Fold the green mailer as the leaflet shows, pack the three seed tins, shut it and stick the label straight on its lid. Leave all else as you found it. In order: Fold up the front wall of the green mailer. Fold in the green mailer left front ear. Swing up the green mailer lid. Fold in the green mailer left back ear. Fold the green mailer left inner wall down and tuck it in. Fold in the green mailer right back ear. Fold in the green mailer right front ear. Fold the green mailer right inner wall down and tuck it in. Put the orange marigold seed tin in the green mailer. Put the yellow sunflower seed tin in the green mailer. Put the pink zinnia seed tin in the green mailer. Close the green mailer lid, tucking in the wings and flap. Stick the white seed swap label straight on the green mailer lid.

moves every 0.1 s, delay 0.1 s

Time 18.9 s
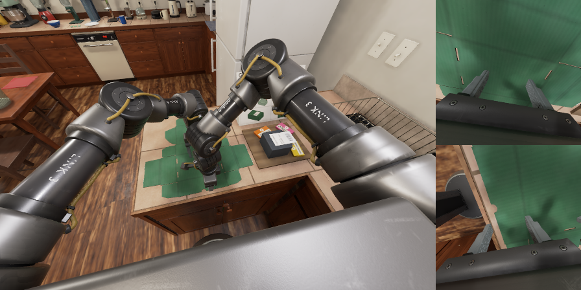C552 R493651313499600506479494598070e532540333 L480650348505598480598500522080e449553313 E488552

hold
hold
R500504500 L500513498
R499508500e502511502 L500524496e503522499
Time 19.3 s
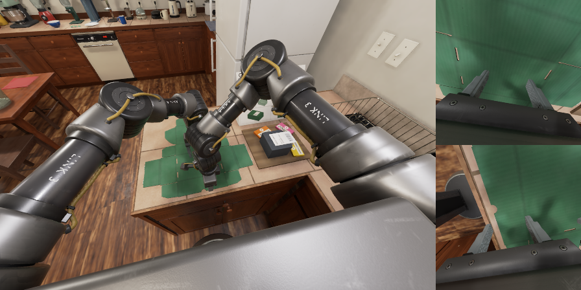C552 R493651313499600506478494597070e532540333 L480650348505598480598500522080e449554313 E488552

R499510500e503516502 L500523497e504523498
R500510500e504516502 L500514499e503516498
R500509500 L500507499
R500509499
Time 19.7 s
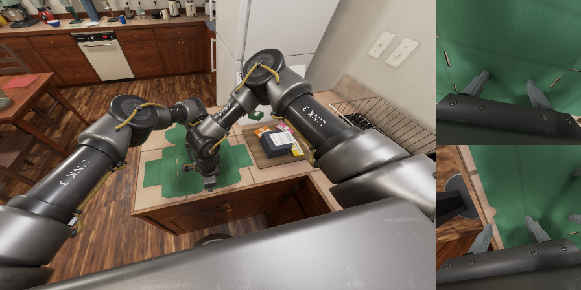C552 R492655313499600506478494597070e533547334 L480658347505598480598500522080e450560312 E488552

R500506500 L500504499
hold
hold
hold
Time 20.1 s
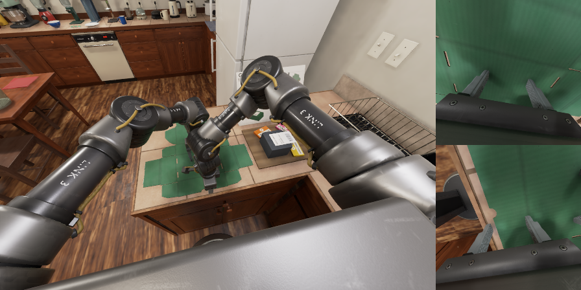C552 R493657313499600506478494597070e533548334 L480658348504598480598500522080e450560312 E488552

R500503502 L500508499
R499505504 L500512499
R498505507
R498502509
R498502511 L500512499
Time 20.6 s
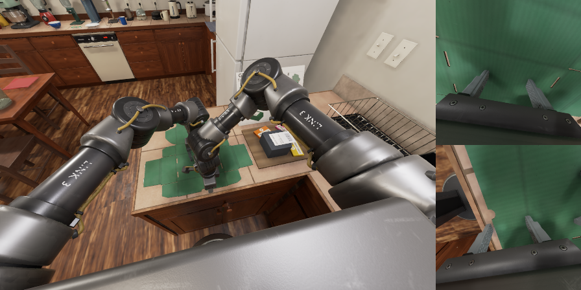C552 R492658315499600506478494597070e533549335 L480658349504598481598500522080e450561313 E488552

R498501510
R498499508
R498497508
R498495508
